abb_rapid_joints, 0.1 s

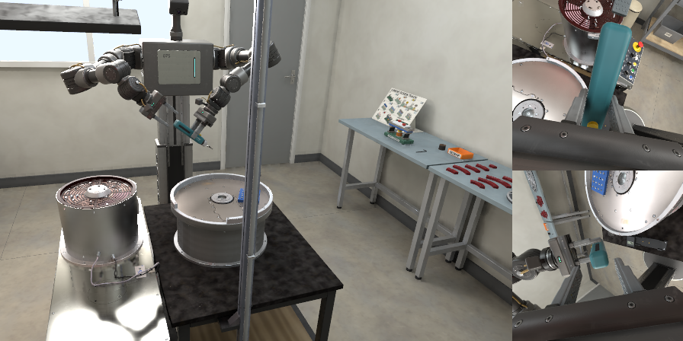R joints 79 37 -66 93 -70 26 141, 538 -110 1240, -13 75 -64, 11 -63 -77, 55. L joints 104 19 -124 108 -19 0 -80, 516 -14 1155, 11 -63 -77, -98 -21 3, 34. Torso joints 937. Base. Camera 2177 -345 1711, -86 33 -39, 34 94 6
T_ROB_R: MoveAbsJ [78.6,37.4,-66.2,92.8,-70.1,26.4,141.3], vmax, fine, tool0;
T_ROB_R: g_MoveTo 54.8;
T_ROB_L: MoveAbsJ [103.9,19.2,-123.9,107.5,-19.0,-0.5,-80.3], vmax, fine, tool0;
T_ROB_L: g_MoveTo 33.7;
Set_torso [937.4];
Set_base [0.0,0.0,0.0];

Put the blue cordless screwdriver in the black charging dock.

T_ROB_R: MoveAbsJ [79.5,38.1,-66.1,92.3,-71.0,27.6,140.7], vmax, fine, tool0;
T_ROB_L: MoveAbsJ [102.4,17.2,-122.8,108.6,-22.7,-3.6,-67.8], vmax, fine, tool0;
T_ROB_L: g_MoveTo 0.0;
